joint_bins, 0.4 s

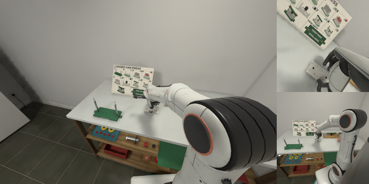R joints -7 3 120 -46 33 42, 609 14 31, -2 -8 -100, 96 -28 0, 39, tips 21 25 168, 21 108 169, 9 62 105, -14 57 94, -30 55 85. Torso joints 403. Base. Camera 29 152 625, 81 -4 -59, -5 -100 0

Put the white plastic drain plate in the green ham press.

128 131 131 123 123 136 72 128 128 128 128 128 128 128 128 128 128 128 128 128 128 128 128 128 128 128
